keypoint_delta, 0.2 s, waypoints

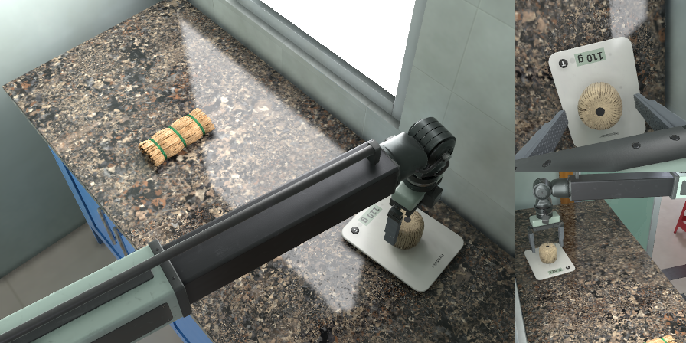R 267 1086 670, 0 100 0, 68 0 73, 110. Camera 1177, -3 80 59, 100 4 0

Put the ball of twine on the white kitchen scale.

R500471500
